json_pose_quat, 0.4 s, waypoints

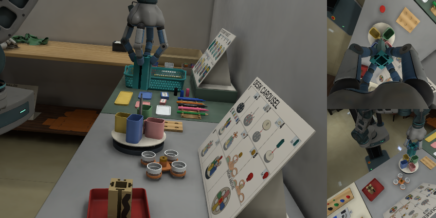R 509 231 290, 0 0 -100, 100 3 0, 38, tips 0 -28 156, 28 0 157, 0 28 157, -28 0 157. Camera 808 -699 470, -22 92 -33, 96 26 8
{"arm": {"position": [0.509, 0.231, 0.290], "rotation": [0.002, -0.698, -0.716, 0.000], "gripper": 0.038, "thumb": [0.000, -0.028, 0.156], "index": [0.028, 0.000, 0.157], "middle": [0.000, 0.028, 0.157], "ring": [-0.028, 0.000, 0.157]}}

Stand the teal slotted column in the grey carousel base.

{"arm": {"position": [0.510, 0.230, 0.218], "rotation": [-0.005, -0.698, -0.717, -0.006], "gripper": 0.023, "thumb": [0.000, -0.015, 0.151], "index": [0.006, 0.000, 0.146], "middle": [0.000, 0.005, 0.146], "ring": [-0.005, 0.000, 0.146]}}
